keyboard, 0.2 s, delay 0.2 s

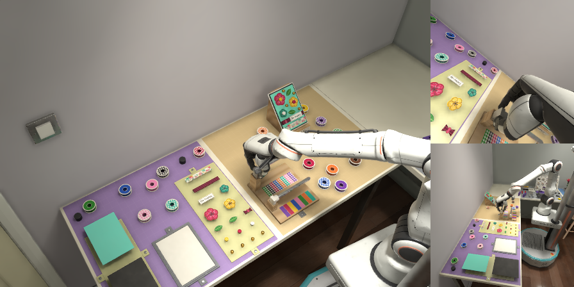R 143 1228 904, 6 100 1, -55 3 84, 10, tips 21 44 176, 23 87 179, 10 64 90, -14 61 79, -31 59 72. Base. Camera 2147, 0 77 64, 100 0 0

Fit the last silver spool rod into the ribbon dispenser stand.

> r11 j2 z8 thumb 0 2 0 middle 0 2 -1 ring 0 -1 5 little 0 -1 4
